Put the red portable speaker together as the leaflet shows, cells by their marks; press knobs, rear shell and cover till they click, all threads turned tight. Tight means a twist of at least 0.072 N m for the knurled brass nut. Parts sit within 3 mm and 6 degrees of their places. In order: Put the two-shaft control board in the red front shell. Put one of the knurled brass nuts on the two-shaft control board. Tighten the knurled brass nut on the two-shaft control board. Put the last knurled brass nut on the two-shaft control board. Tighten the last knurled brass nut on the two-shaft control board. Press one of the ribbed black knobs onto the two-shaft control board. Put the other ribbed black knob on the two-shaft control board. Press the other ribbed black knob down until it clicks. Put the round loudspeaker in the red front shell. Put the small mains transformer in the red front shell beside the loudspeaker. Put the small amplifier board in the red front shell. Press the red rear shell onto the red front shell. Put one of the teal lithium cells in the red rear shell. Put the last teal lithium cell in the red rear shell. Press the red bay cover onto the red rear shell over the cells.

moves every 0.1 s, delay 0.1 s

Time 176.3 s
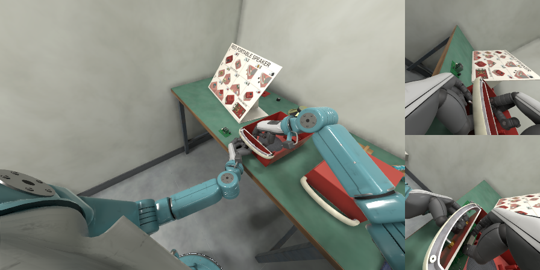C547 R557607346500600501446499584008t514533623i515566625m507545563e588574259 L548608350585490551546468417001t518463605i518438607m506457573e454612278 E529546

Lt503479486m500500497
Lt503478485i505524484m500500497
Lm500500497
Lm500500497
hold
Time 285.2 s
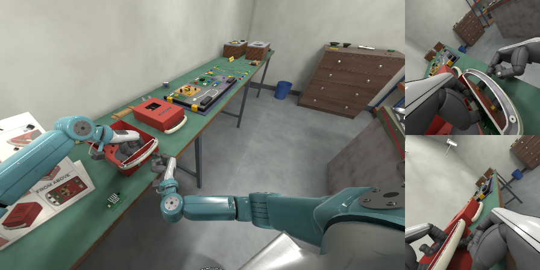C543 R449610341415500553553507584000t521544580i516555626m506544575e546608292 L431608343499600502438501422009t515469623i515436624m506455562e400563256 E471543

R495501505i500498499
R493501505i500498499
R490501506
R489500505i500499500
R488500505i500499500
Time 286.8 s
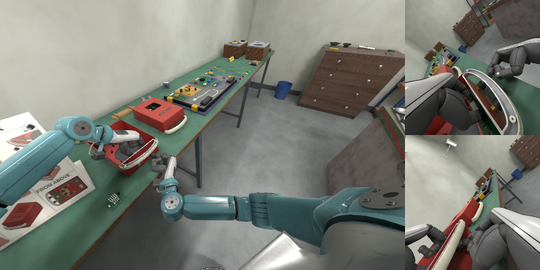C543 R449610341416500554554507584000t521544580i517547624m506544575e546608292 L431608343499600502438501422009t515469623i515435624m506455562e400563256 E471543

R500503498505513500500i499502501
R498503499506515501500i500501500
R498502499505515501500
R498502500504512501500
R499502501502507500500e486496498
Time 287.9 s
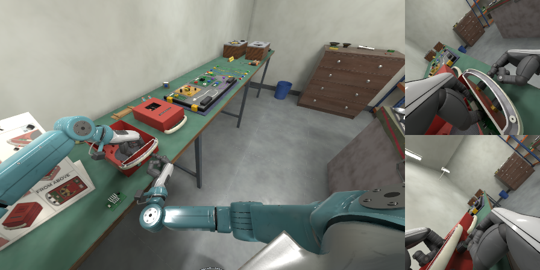C543 R449610341434492575575500566000t521544580i517548624m506544575e530608285 L431608343499600502438501422009t515469623i515436624m506455562e400563256 E471543

R496501504e496497506
R495501504e496495509
R494501504i499503501e495495508
R493501505e494495507
R493501506e494495507
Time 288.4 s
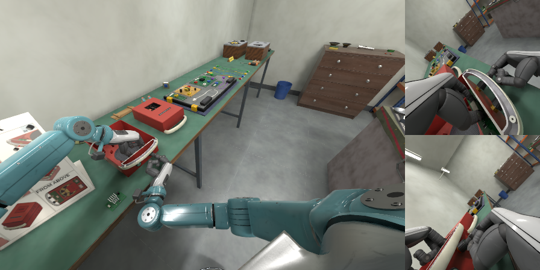C543 R448610342434492575575500566000t521544580i517550625m506544575e529606287 L431608344499600502438501422009t515469623i515436624m506455562e400563256 E471543

R493501506
hold
Ri500500501
hold
Ri500498499
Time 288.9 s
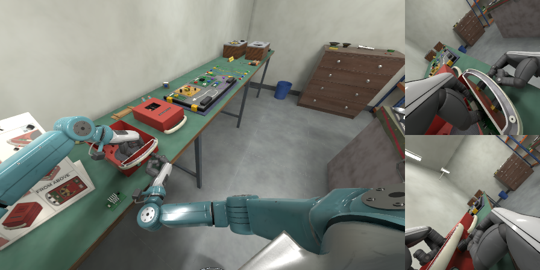C543 R447610342435492575575500566000t521544580i517550625m506544575e528606289 L431608344499600502438501422009t515469623i515435624m506455562e400563256 E471543

R496500504i501494498
R499500502i501495498
R501500499i501497499
R503501497i500498499
R502501498i500498499
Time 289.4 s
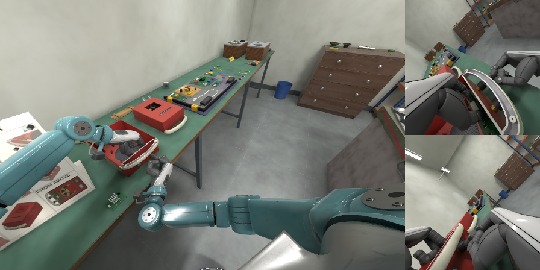C543 R449610341434492575575500566000t521544580i518545623m506544575e530606288 L431608343499600502438501422009t515469623i515435624m506455562e400563256 E471543

R500501498i500501500
Ri499504502
R498501499i499505502
R498501500i500502501
R497501502i500501500
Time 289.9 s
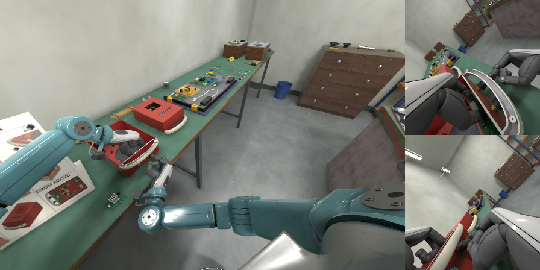C543 R448610340434492574575500566000t521544580i517548624m506544575e530606288 L431608343499600502438501422009t515469623i515436624m506455562e400563256 E471543

R496501504
R495501505
R494501505i499502501e495496504
R493501506i499503501e493494507
R491501507e492493507
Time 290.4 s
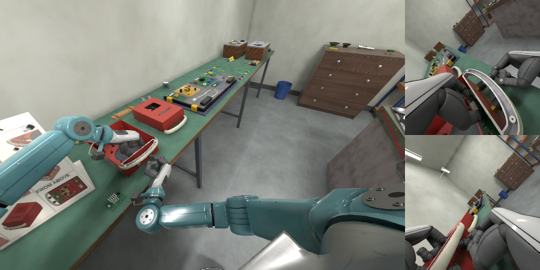C543 R447610340434492575575500566000t521544580i518546624m506544575e528606288 L431608344499600502438501422009t515469623i515435624m506455562e400563256 E471543

R490501508i500502501e492494507
Re493495505
hold
Ri499504501
hold
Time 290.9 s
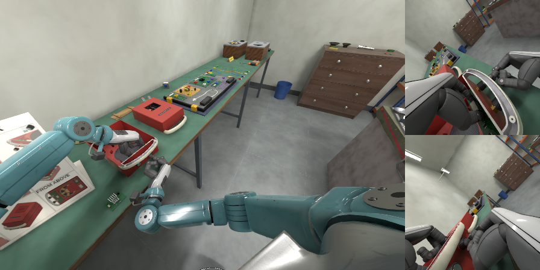C543 R446610340435492575575500566000t521544580i518546624m506544575e526604290 L431608344499600502438501422009t514469623i515435624m506455562e400563256 E471543

hold
R492500507i499502501
R494500506i499503501
R497501504i499502501
R501501502i499504501
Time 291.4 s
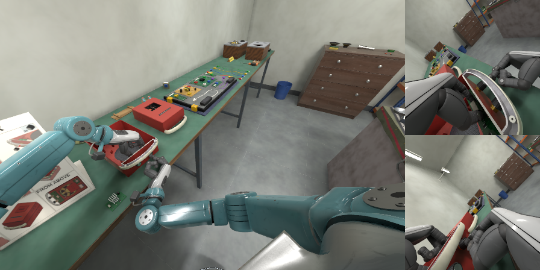C543 R447610340434492575575500566000t521544580i517547624m506544575e527605290 L431608344499600502438501422009t515469623i515435624m506455562e400563256 E471543

R504501501499498499500
R508501499499497499500i499504501
R511501499498493498500i500502501
R512500501496489497500i500501500
R511500502496489496500
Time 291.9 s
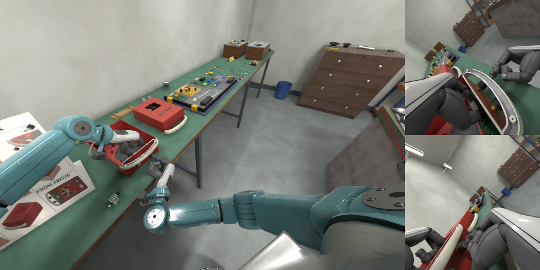C543 R450610339428495570570500572000t521544580i517549625m506544575e534606292 L431608343499600502437501422009t515469623i515435624m506455562e400563256 E471543

R509500501497491497500i500499500
hold
hold
hold
hold
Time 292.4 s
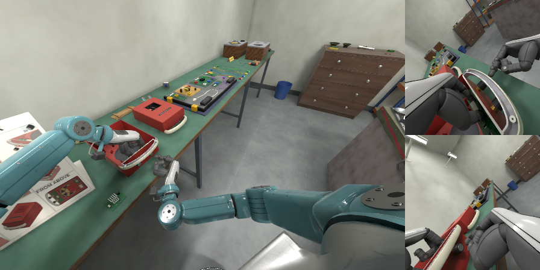C543 R453610339421500562562500579000t521544580i517548625m506544575e544606295 L431608343499600502438501422009t515469623i515435624m506455562e400563256 E471543

hold
Rt500500508i499509502
Rt498492529i497528504
R500501501500499500500t496468543i498546502
Rt495449534i498548497
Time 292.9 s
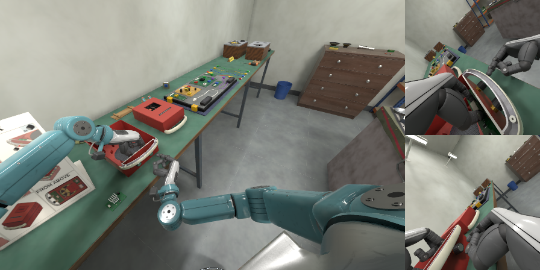C543 R453609339421500562562500579000t520542598i515564628m506544575e544606295 L431608343499600502438501422009t515469623i515436624m506455562e400563256 E471543

Rt497453516i501533495
Rt498470501
hold
Rt500495499
Rt500505501i500498501
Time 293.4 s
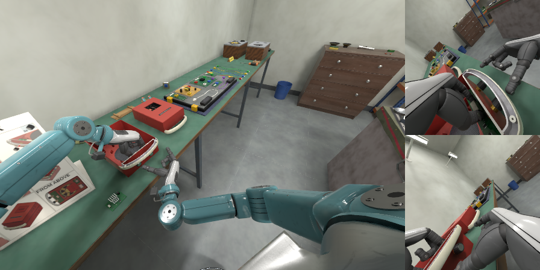C543 R453609338421500561561500579071t515489623i516606624m506544575e545606296 L431608343499600502438501422009t515469623i515436624m506455562e400563256 E471543

Rt500504501i499495501
Rt500505501
Rt500505501i500495501
Rt500504500i500493500
hold
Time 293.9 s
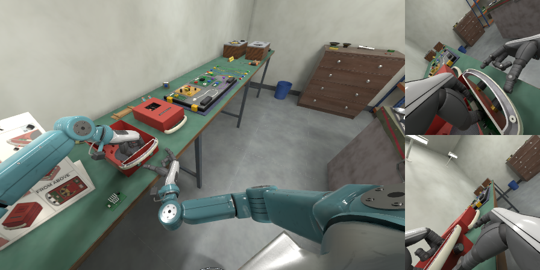C543 R453609338421500561561500579063t515494625i515600625m506544575e545606296 L431608343499600502438501422009t515469623i515436624m506455562e400563256 E471543

Ri500495500
Rt500501499i500494500
Rt500504500i500493501
Rt500505500i500494500
Rt500505500i500495500
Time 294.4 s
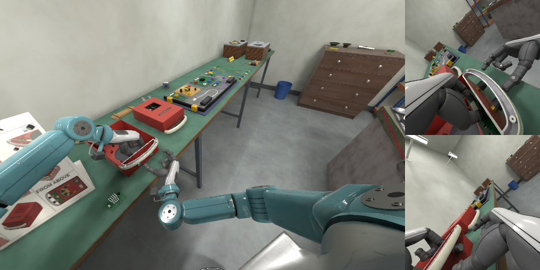C543 R453609338421500561561500579052t515499624i515589626m506544575e545606296 L431608343499600502438501422009t515469623i515436624m506455562e400563256 E471543

Rt500504500i500496500
Rt500504500i500495500
Rt500505500i500495500
Ri500495500
Rt500504500i500495500
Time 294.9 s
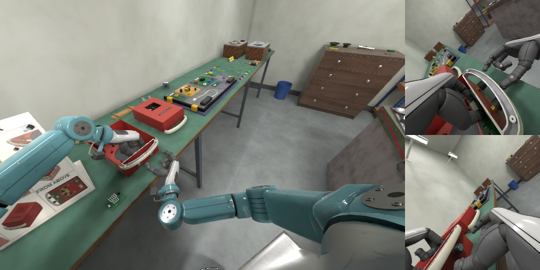C543 R453609338421500561561500579042t515506624i515581625m506544575e545606296 L431608343499600502438501422009t515469623i515436624m506455562e400563256 E471543

Rt500504500i500495500
Rt500504500i500495500
Rt500504500i500495500
Rt500504500i500495500
Rt500504500i500495500
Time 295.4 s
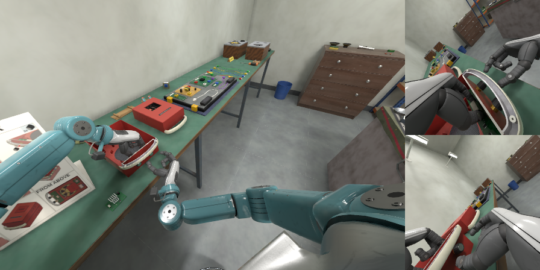C543 R453609338421500561561500579033t515512624i515574626m506544574e545606296 L431608343499600502438501422009t515469623i515436624m506455562e400563256 E471543

Rt500505500i500495500
Rt500505500i500495500
Rt500505500i500495500
Rt500505500i500495500
Rt500505500i500494500
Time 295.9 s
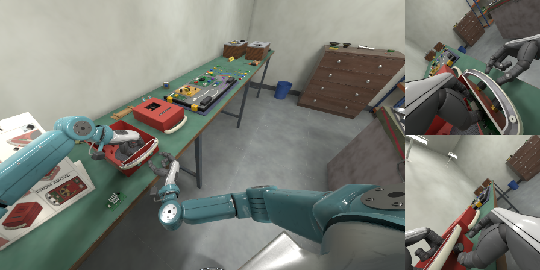C543 R453609338421500561561500579022t515519624i516567626m506544574e545606296 L431608343499600502438501422009t515469623i515436624m506455562e400563256 E471543

Rt500505500i500494500
Rt500505500i500494500
Rt500505500i500494500
Rt499505500i500494500
Rt500505500i501494500
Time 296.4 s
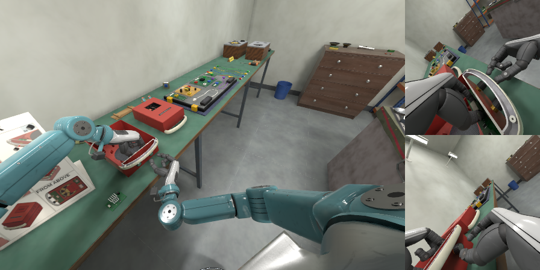C543 R453609338421500561561500579011t516525625i516559626m506544574e545606296 L431608343499600502438501422009t515469623i515436624m506455562e400563256 E471543

Rt500506500i501493500
Rt500506500
Rt500506500
Rt500506500
Rt500506500i500499500
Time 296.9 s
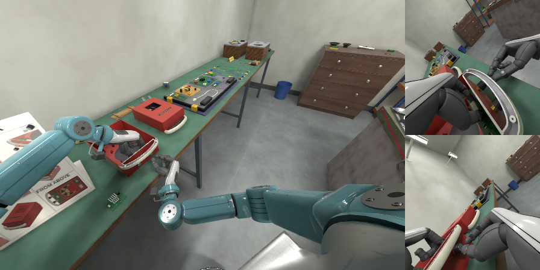C543 R453609338421500561561500579000t515534625i517551626m506544574e545606296 L431608343499600502438501422009t515469623i515436624m506455562e400563256 E471543

Rt500506500
Rt500506500
Rt500503499i500498499
Rt500506498i501494498m500500499
Rt500505498i501495498m501500497
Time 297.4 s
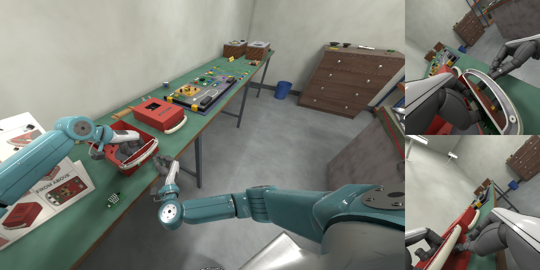C543 R453609338421500561561500579000t515539625i517551626m506544574e545606296 L431608343499600502438501422009t515469623i515436624m506455562e400563256 E471543

hold
Rm500500497
Rm500500497
Rm500500497
Rt500504499
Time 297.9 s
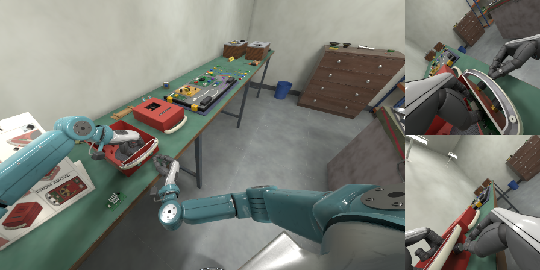C543 R453609338421500561561500579000t515540624i517551625m506544570e545606296 L431608343499600502438501422009t515469623i515436624m506455562e400563256 E471543

Rt500503499
hold
hold
R498502504500499500500i500496499
R496502507500496499500
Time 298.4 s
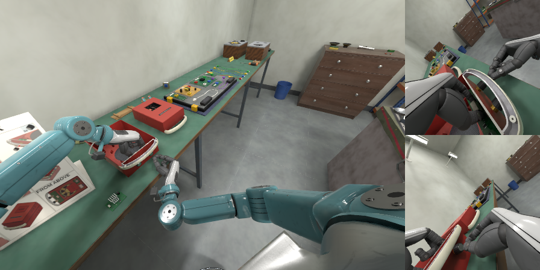C543 R453610339421500561561500579000t515540624i517551625m506544569e545606296 L431608343499600502438501422009t515469623i515435624m506455562e400563256 E471543

R494501509500495499500
R494501509499494500500i501496499e502494510
R494502508i501497499e500495508
R494501506
R494501504
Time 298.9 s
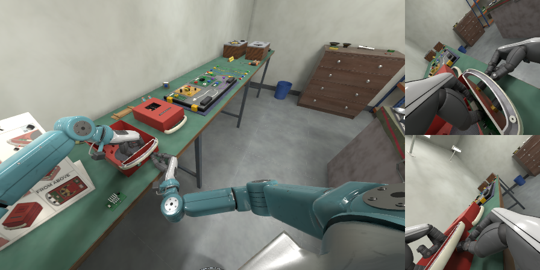C543 R450610342416500555555500584000t515539624i517550625m506544569e545604299 L431608343499600502438501422009t515469623i515436624m506455562e400563256 E471543

R495501504
R493501505t501510497i501491497
R492501506t501512496i502489495m500500497
hold
Rm500500497
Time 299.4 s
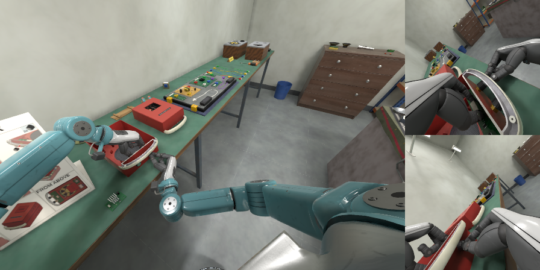C543 R449610342416500555555500584000t516539624i519550625m506544566e544604299 L431608344499600502438501422009t514469623i515436624m506455562e400563256 E471543

Rt500512496i500488495m500500497
Rm500501498
Ri501488495m500501498
R492501506500498499500
R491501507500496499500
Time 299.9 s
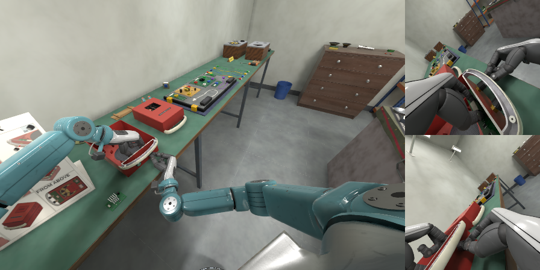C543 R449610342416500555555500584000t514540624i517550625m506545563e544604300 L431608344499600502438501422009t514469623i515435624m506455562e400563256 E471543

R491501507500494500500
R491501507500493500500
R491500508499493500500
R490500508499493500500
R489500507500493500500
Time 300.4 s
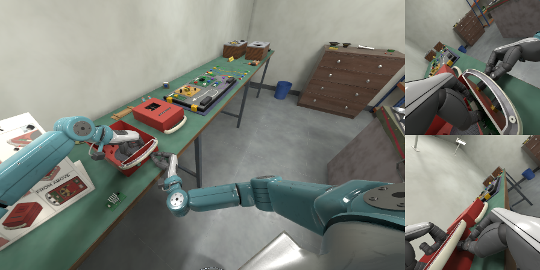C543 R449610343411500546546500589000t515540624i517550625m506545563e548603302 L431608344499600502438501422009t514469623i515435624m506455562e400563256 E471543

R489500507500494500500
hold
hold
R488500505500499499500
L507518494
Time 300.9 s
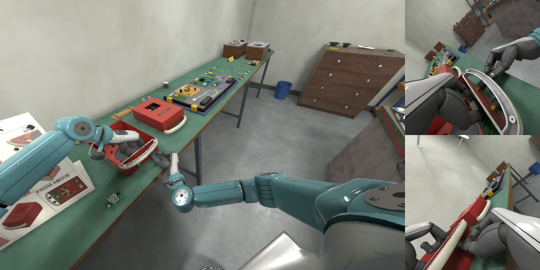C543 R449610343408500540540500592000t515540624i517549625m506545563e551602304 L431608344499600502438501422009t514469623i515435624m506455562e400563256 E471543

L507513494
L508510495
L508507495
hold
hold
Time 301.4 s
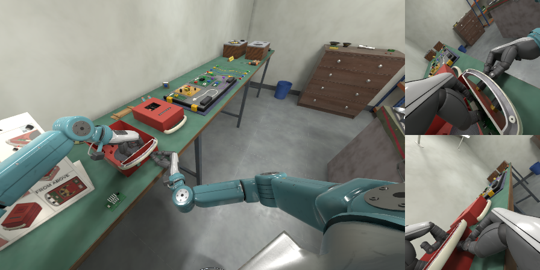C544 R449610343408501539539500592000t515540624i517549625m506545563e552601304 L431608343499600502438501422009t514469623i515435624m506455562e400563255 E471543

hold
R492501503 Lt504472489i505528489
R496501501 Lt501495499i501505499
R500501500500501500500 Lt500501500i500499500
R503502498 L507507495t501501500i500498500
R504502497 Lt502501500i500498500
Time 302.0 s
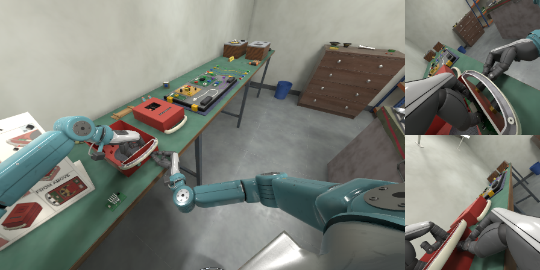C544 R450610343408500540540500592000t514540624i517550625m506545563e553601304 L432608342499600501437501422012t511471623i515433625m506455562e400563255 E471543

R506501497e505499501 Lt503502500i500498500
R511500494i502490496e510499501 L504505497t503510500i500492500m500501503
R517500490e515500499 L504501498t504511501i500490501m500501506
R522501486e520501496 L503493498t504511501i501488501
R523501486e521501496 L502482500i501489501m500500506
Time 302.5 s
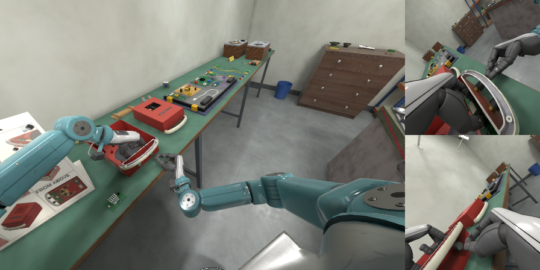C544 R456610339408501540540500592000t514540624i517550625m506545563e557601303 L433607342500600500437500423023t515480624i514427625m506456566e400563255 E471543

R518500489e517500496 L498470502t500500501i501493500m500500506
R512501493t502508498i501493498m500501498e511500497 L496463503t499497500i500498500m500500505
R506501497t501504499i500497499m500500501e505499499 L496460503i500505500
Rt501503499i500497499m500499503 L496462503i499508500m500500502
Rm500499504 L497471502i500507500
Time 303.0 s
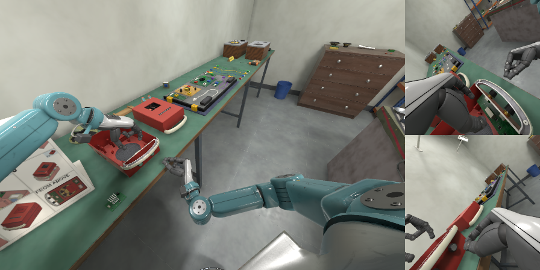C544 R463610335408501540540500592000t514540624i517551626m506545563e565601302 L431590343500600500436500423027t515480624i515422625m506456573e399555257 E471543

Ri501497499m500499503 L499482501
Rm500500502 L500493501
Rm500500502
Ri500497499 L500501500
hold
hold
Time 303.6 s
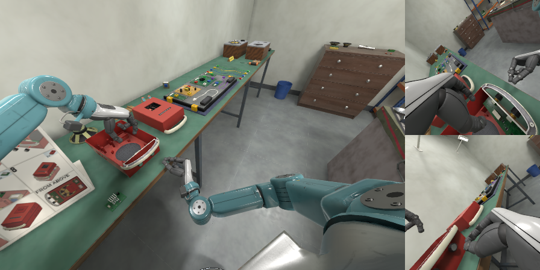C544 R463610335408501540540500592000t514540624i517551626m506544568e565601302 L431583343500600500436500423023t515480624i515427625m506457574e399550259 E471543

hold
R500500499 L499501500
R500499498
hold
Rt501503499
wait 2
Rt500501499i500501500m500500501
Rt500489502i499515503m499498512
Rt499471503i500532503m498508536
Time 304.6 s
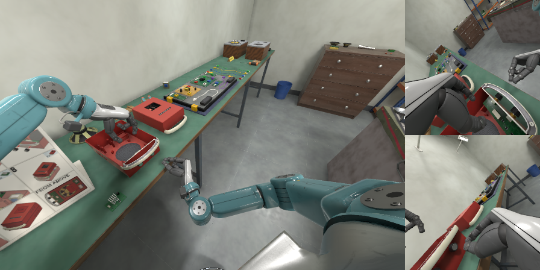C544 R463610334408501540540500592000t514538624i517555626m506543571e565601302 L431583343500600500436500423023t515480624i515427625m506457574e399550258 E471543

Rt501459501i503546499m498536552
Rt501459498i505541496m498561544
Rt501472496m499555522
hold
Rt500494498m500512499
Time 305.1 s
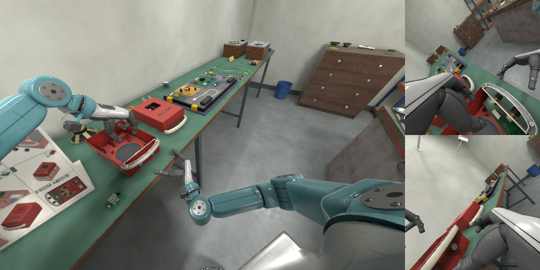C544 R463610334408501540540500592096t515491624i521605624m504600626e565601302 L431583343500600500436500423023t515480624i515427625m506457574e399550258 E471543

hold
Rt500499500
hold
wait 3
R503497503499498502500t500510501i500491501m500495500 L499500498501498499500
R506493506499496503500t500515501i500485501m500489500 L498499496501496499500
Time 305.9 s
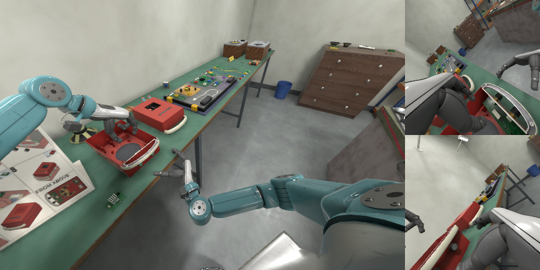C544 R463610334408500540540500592096t515488623i521606624m504606625e566601302 L431583343500600500436500423023t515480624i515427625m506457574e399551258 E471543

R509488511499493505500t500515501i500485501m500488500 L496497493503492498500
R511484515498489508500t500506500i500494500m500488500 L495495489504489497500
R511483519498486509500t500503500i500497500m500495500 L493494486505486497500
R509483519497484509500t500502500i500499500m501500500 L493494485506484496500
R507484519496483508500m500498500 L493493484507484496500
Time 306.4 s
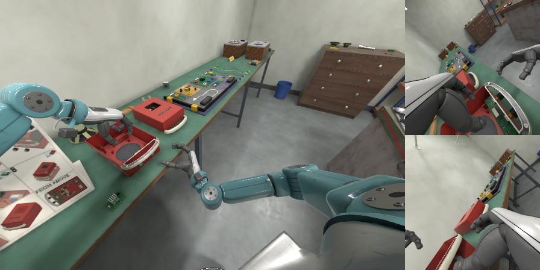C544 R467603340404491525525506597074t515503624i521590625m504592625e575594307 L429581339503600506450507414023t515480624i515427625m506457574e392553251 E471543

R505484519495483506500t500501500 L493493483507484497500
R504485520494483504500m500497500 L494493484506484497500e485501476
R503485520494483502500 L494494484506484497500
R502485520493483500500 L494494484507484498500
R500485520492484497500 L494494484507484499500
